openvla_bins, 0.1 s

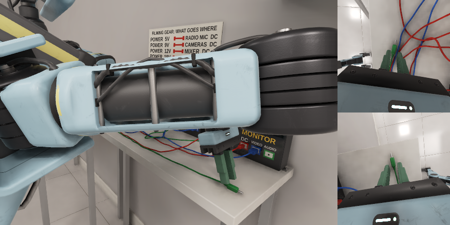R 148 160 521, 20 98 -2, -72 14 -68, 22. L -253 29 940, -23 81 54, 87 -8 48, 18. Base. Camera 309, 5 -97 -25

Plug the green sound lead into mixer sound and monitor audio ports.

129 132 128 128 128 128 50 127 131 130 128 128 128 41 128 128 128
